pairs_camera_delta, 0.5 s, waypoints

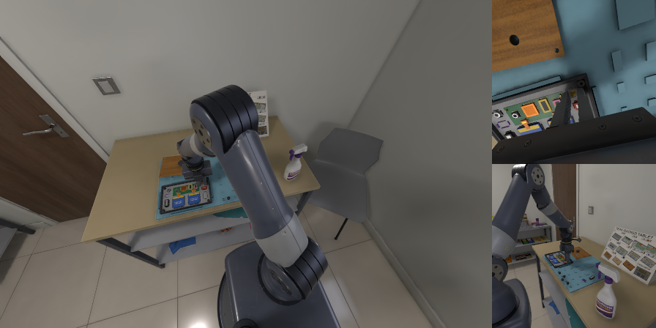R -197 84 769, 0 63 77, 97 -18 15, 14. Base. Camera 675, 0 -63 -77

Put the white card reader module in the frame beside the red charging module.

position x=+0 y=+0 z=+1 rotation rx=+0.0 ry=+0.3 rz=+0.3 grip=+15 | base forward=+0 left=+0 turn_left=+0.0
